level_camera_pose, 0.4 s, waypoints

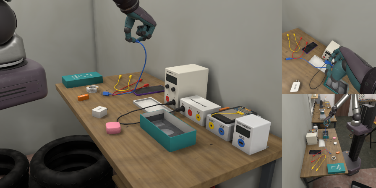R -15 144 866, -14 97 21, 80 -2 60, 1, tips 18 35 106, 19 59 109, 6 45 62, -10 42 56, -22 42 51. Base. Camera 408, 0 35 94, 100 0 0
R496536466486597521580498560001t500500500i500500500m500500500r500500500l500500500 B500500500

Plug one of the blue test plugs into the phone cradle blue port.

R507542454495596527597498524000t503526480i506474478l501500501
